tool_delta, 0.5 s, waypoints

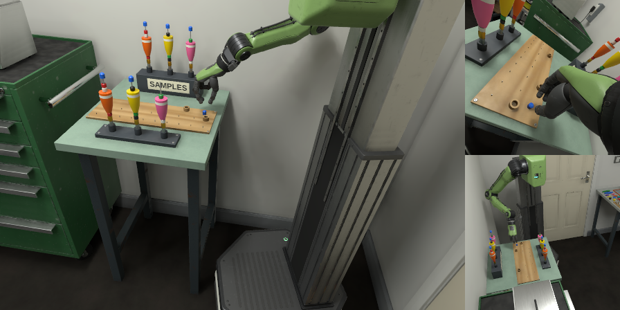R -61 492 1000, 0 100 0, -98 0 22, 17, tips 15 31 124, 24 63 126, 6 63 125, -10 40 66. Base. Camera 548, 4 59 81, 100 -7 0

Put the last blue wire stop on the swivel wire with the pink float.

R506503536500500498499t500502500i500497500m500499500r500500499 B500500500
